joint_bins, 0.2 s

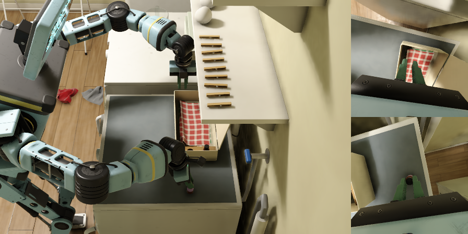R joints 124 37 -113 85 -97 60 -128, 640 -245 62, 35 0 -94, 0 -100 0, 17. L joints 126 27 -107 67 -76 83 -53, 627 209 127, 1 0 -100, 100 -1 1, 15. Torso joints 425. Base. Camera 539 -1135 1359, 3 68 -73, 100 -3 2

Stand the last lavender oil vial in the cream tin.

129 128 129 129 129 129 128 22 128 128 128 128 128 128 128 34 128 128 128 128
